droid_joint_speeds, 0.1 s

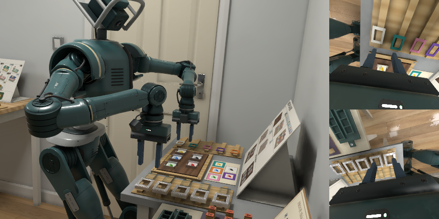R joints 44 68 -45 126 -103 101 -40, 354 -296 910, 0 -1 -100, -100 -1 0, 43. L joints 82 47 -100 123 -104 79 -12, 356 159 854, 1 0 -100, 100 -1 1, 43. Torso joints 381. Base. Camera 648 -1158 1282, -28 93 -22, 95 30 6

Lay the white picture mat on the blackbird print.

[0.00, 0.00, 0.00, -0.01, 0.00, -0.01, -0.01, 0.61, -0.04, 0.39, -0.06, 0.26, -0.11, -0.04, -0.11, 0.61, 0.000, 0.000, 0.000, 0.00]
